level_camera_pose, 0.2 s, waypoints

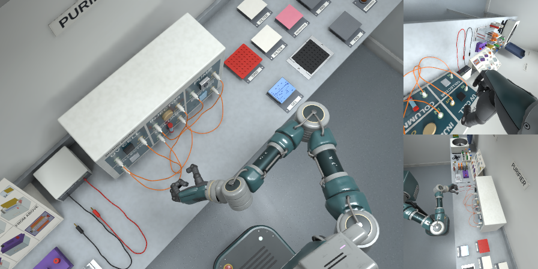R -58 1208 215, -52 43 73, -65 36 -67, 32, tips 16 14 108, 16 79 109, 6 44 75, -10 41 66, -21 39 60. Base. Camera 1483, 1 96 28, 100 -1 0
R486802304448543573435536433032t500500500i500500500m500500500r500500500l500500500 B500500500

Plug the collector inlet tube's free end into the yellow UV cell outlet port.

done
